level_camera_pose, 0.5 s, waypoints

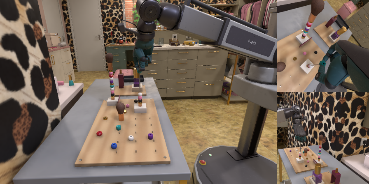R 5 153 615, 6 96 -26, -21 26 94, 0, tips 18 33 103, 19 62 104, 7 32 70, -8 29 65, -16 31 57. Base. Camera 316, -1 35 94, 100 2 0
R501538404506596474479526594000t500500500i500500500m500500500r500500500l500500500 B500500500

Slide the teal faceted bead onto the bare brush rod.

R501544404481593469472525593000t499503499i500495499m500500502r499501499l501500501
